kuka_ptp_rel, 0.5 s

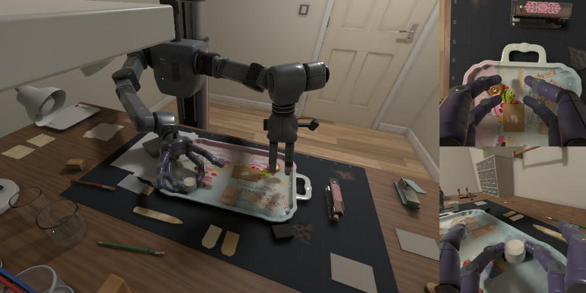R joints 81 -19 -82 35 -118 14 -75, 787 459 45, 64 73 -24, 76 -66 0, 151, tips 22 -99 172, 22 94 173, -22 30 178, -22 -23 174. L joints 92 61 -60 40 -123 107 -22, 642 706 71, -2 15 -99, 100 10 0, 43, tips 22 31 176, 22 -31 176, -22 -30 176, -22 31 176. Torso joints 325. Camera 1192 692 506, -76 -27 -59, -35 94 3

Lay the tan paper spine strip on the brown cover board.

R: PTP_REL {A1 0.01, A2 0.03, A3 0.00, A4 0.05, A5 -0.10, A6 0.02, A7 0.10}
L: PTP_REL {A1 1.92, A2 -3.63, A3 -1.65, A4 -4.00, A5 -4.33, A6 -2.28, A7 -0.88}
L: GRIP(42.3)
